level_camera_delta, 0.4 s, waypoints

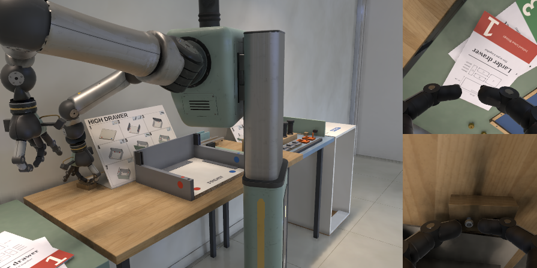R -467 497 1269, 8 98 17, -90 0 43, 16, tips 0 -18 129, 23 103 129, 0 16 131, -23 103 129. L -442 281 827, -1 100 1, -4 1 -100, 16, tips 0 18 129, 23 -103 129, 0 -16 130, -23 -103 129. Base. Camera 521, -1 24 97, 100 4 0

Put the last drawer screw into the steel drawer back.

R501503500500500500501t500500500i500500500m500500500r500500501 L500500500500500500501t500501500i500500500m500500500r500500500 B500500500
